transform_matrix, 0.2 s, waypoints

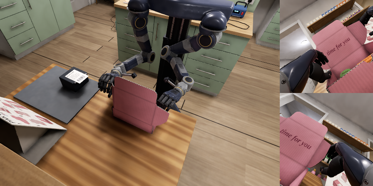R 522 -147 992, 92 22 -34, 33 7 94, 41, tips 15 19 124, 21 75 126, 4 74 125, -13 75 122, -28 77 109. L 480 112 959, 80 -21 -56, -54 14 -83, 32, tips 15 -28 123, 21 -74 125, 4 -75 125, -13 -75 121, -28 -77 109. Base. Camera 972 226 1609, -62 -28 -73, -44 90 4
right matrix: -0.228 0.330 0.916 0.522 0.974 0.070 0.217 -0.147 0.007 0.941 -0.337 0.992; gripper: 0.041; thumb: 0.015 0.019 0.124; index: 0.021 0.075 0.126; middle: 0.004 0.074 0.125; ring: -0.013 0.075 0.122; little: -0.028 0.077 0.109
left matrix: -0.254 -0.541 0.802 0.480 -0.967 0.143 -0.210 0.112 -0.001 -0.829 -0.559 0.959; gripper: 0.032; thumb: 0.015 -0.028 0.123; index: 0.021 -0.074 0.125; middle: 0.004 -0.075 0.125; ring: -0.013 -0.075 0.121; little: -0.028 -0.077 0.109
base: 0.000 0.000 0.000

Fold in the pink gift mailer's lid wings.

right matrix: -0.229 0.329 0.916 0.515 0.973 0.076 0.216 -0.126 0.002 0.941 -0.338 0.992; gripper: 0.040; ring: -0.013 0.074 0.122
left matrix: -0.254 -0.542 0.801 0.482 -0.967 0.141 -0.211 0.112 0.002 -0.828 -0.560 0.954; gripper: 0.053; thumb: 0.016 -0.006 0.124
